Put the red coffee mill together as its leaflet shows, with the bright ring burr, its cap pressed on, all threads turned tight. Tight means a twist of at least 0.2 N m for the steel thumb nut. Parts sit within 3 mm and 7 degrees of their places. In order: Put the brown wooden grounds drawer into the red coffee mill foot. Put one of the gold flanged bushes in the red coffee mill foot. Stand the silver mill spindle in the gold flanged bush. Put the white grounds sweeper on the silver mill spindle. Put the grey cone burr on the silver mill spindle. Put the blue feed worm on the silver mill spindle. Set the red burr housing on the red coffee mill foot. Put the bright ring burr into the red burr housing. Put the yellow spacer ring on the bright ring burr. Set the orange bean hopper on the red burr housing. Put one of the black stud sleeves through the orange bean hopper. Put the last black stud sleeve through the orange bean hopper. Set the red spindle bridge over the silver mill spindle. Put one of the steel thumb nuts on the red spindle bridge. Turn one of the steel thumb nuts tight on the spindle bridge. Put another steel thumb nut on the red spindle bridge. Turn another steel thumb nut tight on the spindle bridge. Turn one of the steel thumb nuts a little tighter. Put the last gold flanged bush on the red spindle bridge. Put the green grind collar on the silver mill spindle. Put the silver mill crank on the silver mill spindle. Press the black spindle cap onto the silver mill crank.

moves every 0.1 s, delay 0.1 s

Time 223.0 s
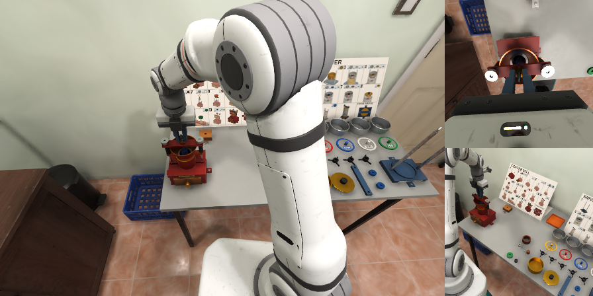C550 R466621368499600501600501507014e515520300

R512470497500500500538
R523488494
R534503490
R543519487
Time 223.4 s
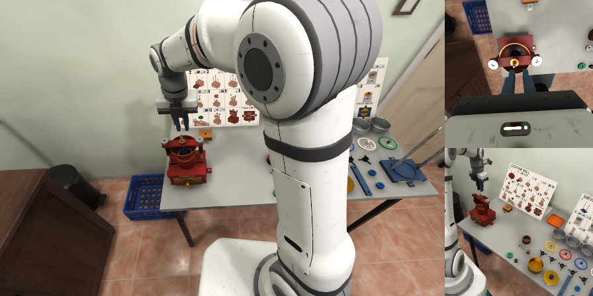C550 R474612365499600501600501507029e521516294

R547528487
R548533487
R548533487
R548533486
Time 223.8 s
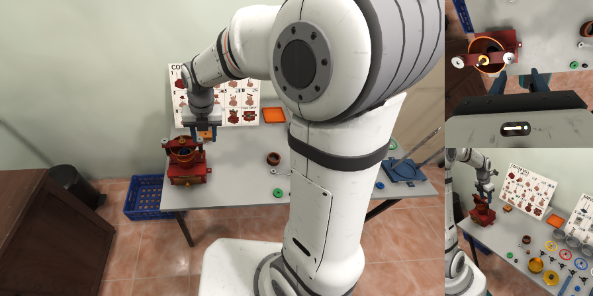C550 R491623361499600501600501507052e528514292

R547533486
R547533486
R547533486
R548533486
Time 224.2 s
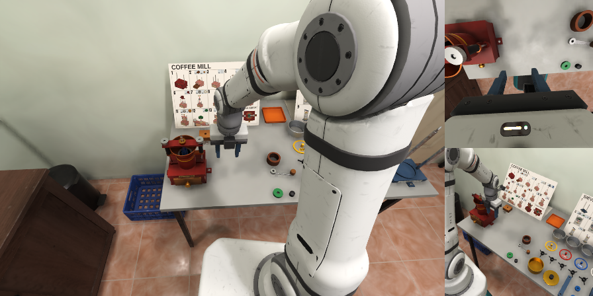C550 R512639355499600501600501507052e532514293

R548533487
R548533487
R547533486
R547533486
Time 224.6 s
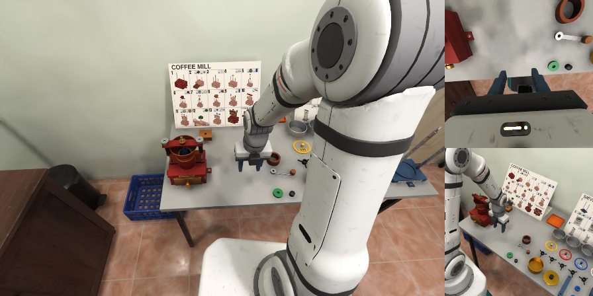C550 R529650350499600501600501507052e538516300

R547533486
R545531488
R540528489
R530521492
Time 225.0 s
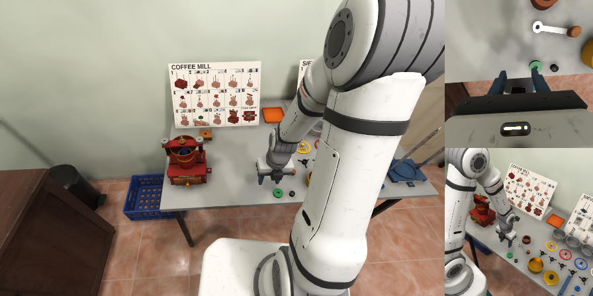C550 R548663345499600501600501507052e546520310

R521514495
R511507497
R505504498
R501501500500500499500
